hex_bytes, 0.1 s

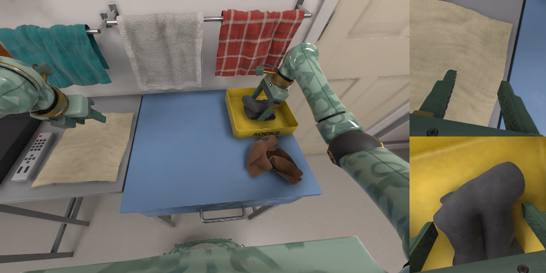R 209 444 449, -35 94 -2, -8 -1 100, 105. L -342 357 311, -4 90 43, 100 0 10, 52. Base. Head -5 55. Camera 1282, 0 82 57, 100 0 0

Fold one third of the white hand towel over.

7EF8037A28008008000B3800800800800800800862800800800800800
